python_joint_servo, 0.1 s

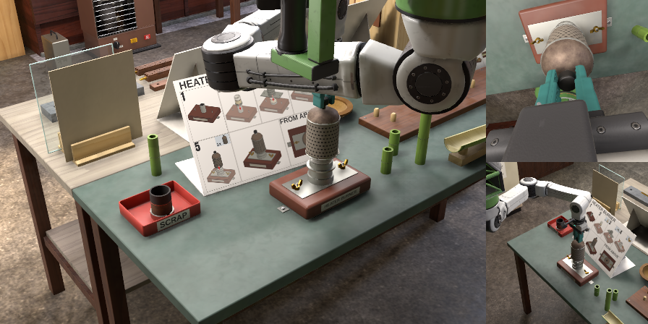R joints -31 82 87 101 -82 -94 -71, 751 -162 261, 0 0 -100, 2 -100 0, 23. Torso joints 497. Base. Camera -251 776 911, 70 -49 -51, -59 -81 -3
arm.servo_j([-0.538, 1.429, 1.525, 1.770, -1.439, -1.644, -1.239])
arm.gripper.move(0.023)
torso.move(0.497)
base.move(0.000, 0.000, 0.000)

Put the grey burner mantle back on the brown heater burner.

arm.servo_j([-0.539, 1.426, 1.527, 1.769, -1.435, -1.642, -1.237])
arm.gripper.move(0.015)
